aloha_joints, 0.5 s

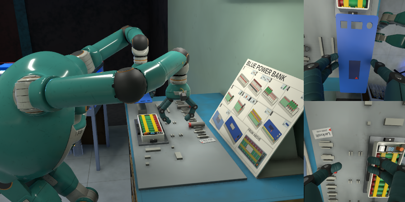R joints 120 48 -74 90 100 -94 -128, 528 -58 68, -1 0 -100, -96 -28 1, 56, tips 0 -36 133, 12 36 134, -12 37 134. L joints 127 84 -79 134 -68 88 -92, 368 197 91, -1 1 -100, -98 -19 1, 76, tips 0 48 146, 12 -45 147, -12 -45 147. Torso joints 373. Base. Camera 512 -1047 481, -7 94 -32, 100 7 -2
[2.224, 1.470, -1.386, 2.332, -1.194, 1.531, -1.608, 0.60, 0.000, 0.048, 0.146, 0.012, -0.045, 0.147, -0.012, -0.045, 0.147, 2.099, 0.844, -1.293, 1.570, 1.743, -1.636, -2.229, 0.44, 0.000, -0.036, 0.133, 0.012, 0.036, 0.134, -0.012, 0.037, 0.134, 0.373, 0.000, 0.000, 0.000]

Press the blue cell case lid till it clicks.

[2.275, 0.960, -1.428, 2.043, -1.251, 1.479, -1.391, 0.49, 0.000, 0.042, 0.146, 0.012, -0.040, 0.147, -0.012, -0.041, 0.147, 2.036, 0.735, -1.331, 1.090, 1.652, -1.599, -2.711, 0.42, 0.000, -0.036, 0.133, 0.012, 0.034, 0.134, -0.012, 0.034, 0.134, 0.374, 0.000, 0.000, 0.000]
